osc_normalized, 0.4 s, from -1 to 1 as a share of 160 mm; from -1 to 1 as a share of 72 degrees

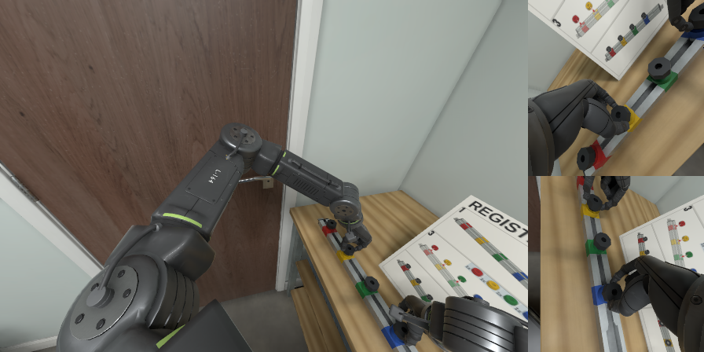R 420 -62 53, -20 -4 -98, 96 20 -20, 15, tips 5 20 103, 18 56 105, 5 38 53, -8 35 48, -18 35 43. L 526 104 54, -14 14 -98, -70 69 20, 15, tips 14 -20 104, 12 -59 105, 6 -38 53, -8 -35 48, -18 -34 43. Base. Camera 116 61 548, 57 59 -57, 71 -70 0

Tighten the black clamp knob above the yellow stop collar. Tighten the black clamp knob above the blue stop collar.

[0.003, -0.006, -0.002, -0.003, -0.005, -0.682, 0.98, 0.024, -0.010, 0.005, -0.005, 0.017, 0.012, 0.000, 0.000, 0.000, 0.002, 0.006, -0.005, 0.000, 0.000, 0.000, -0.002, -0.001, 0.000, -0.002, -0.010, -0.615, 0.99, 0.003, -0.006, -0.006, 0.000, 0.000, 0.000, 0.000, 0.000, 0.000, -0.005, -0.010, -0.010, -0.003, -0.011, -0.003, 0.000, 0.000, 0.000]
